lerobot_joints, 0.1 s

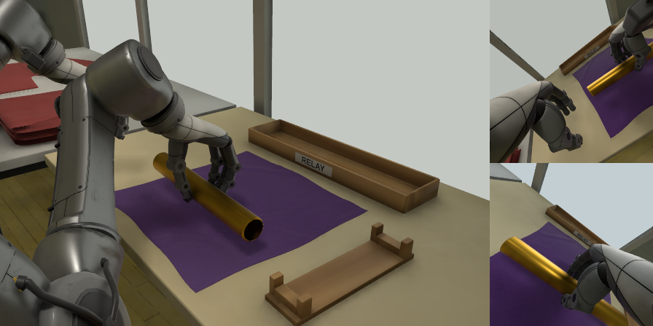R joints 23 12 -48 113 -5 -97 55, 547 -30 49, 0 0 -100, 100 0 0, 33, tips 14 24 134, 25 73 135, 7 73 135, -11 72 132. L joints 21 44 -52 143 9 -99 69, 463 179 100, 0 0 -100, -100 0 0, 48, tips 13 -19 134, 25 -83 135, 6 -83 135, -11 -84 131. Torso joints 753. Base. Camera 216 -598 390, 54 73 -42, 80 -60 -2
{"right_j1.pos": 23.2, "right_j2.pos": 11.6, "right_j3.pos": -48.0, "right_j4.pos": 113.2, "right_j5.pos": -5.5, "right_j6.pos": -96.9, "right_j7.pos": 54.8, "right_grip.pos": 32, "right_thumb_x.pos": 14.1, "right_thumb_y.pos": 23.6, "right_thumb_z.pos": 134.1, "right_index_x.pos": 24.8, "right_index_y.pos": 72.8, "right_index_z.pos": 135.1, "right_middle_x.pos": 6.7, "right_middle_y.pos": 72.8, "right_middle_z.pos": 135.3, "right_ring_x.pos": -11.3, "right_ring_y.pos": 72.4, "right_ring_z.pos": 131.8, "left_j1.pos": 20.6, "left_j2.pos": 44.2, "left_j3.pos": -51.5, "left_j4.pos": 142.6, "left_j5.pos": 9.3, "left_j6.pos": -99.1, "left_j7.pos": 69.5, "left_grip.pos": 46, "left_thumb_x.pos": 13.4, "left_thumb_y.pos": -19.0, "left_thumb_z.pos": 134.2, "left_index_x.pos": 24.8, "left_index_y.pos": -83.0, "left_index_z.pos": 135.3, "left_middle_x.pos": 6.3, "left_middle_y.pos": -82.6, "left_middle_z.pos": 135.3, "left_ring_x.pos": -11.2, "left_ring_y.pos": -83.7, "left_ring_z.pos": 131.3, "t1.pos": 753.1, "forward.pos": 0.0, "left.pos": 0.0, "turn_left.pos": 0.0}

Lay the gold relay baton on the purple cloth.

{"right_j1.pos": 22.7, "right_j2.pos": 11.9, "right_j3.pos": -48.3, "right_j4.pos": 112.2, "right_j5.pos": -5.6, "right_j6.pos": -95.4, "right_j7.pos": 54.8, "right_grip.pos": 17, "right_thumb_x.pos": 15.4, "right_thumb_y.pos": 41.0, "right_thumb_z.pos": 130.1, "right_index_x.pos": 23.9, "right_index_y.pos": 64.1, "right_index_z.pos": 133.0, "right_middle_x.pos": 6.5, "right_middle_y.pos": 67.4, "right_middle_z.pos": 133.9, "right_ring_x.pos": -11.2, "right_ring_y.pos": 69.3, "right_ring_z.pos": 131.0, "left_j1.pos": 20.6, "left_j2.pos": 44.2, "left_j3.pos": -51.5, "left_j4.pos": 142.6, "left_j5.pos": 9.3, "left_j6.pos": -99.1, "left_j7.pos": 69.5, "left_grip.pos": 46, "left_thumb_x.pos": 13.5, "left_thumb_y.pos": -18.9, "left_thumb_z.pos": 134.2, "left_index_x.pos": 24.6, "left_index_y.pos": -82.1, "left_index_z.pos": 135.3, "left_middle_x.pos": 6.3, "left_middle_y.pos": -82.2, "left_middle_z.pos": 135.3, "left_ring_x.pos": -11.2, "left_ring_y.pos": -83.6, "left_ring_z.pos": 131.3, "t1.pos": 753.1, "forward.pos": 0.1, "left.pos": -0.2, "turn_left.pos": 0.0}
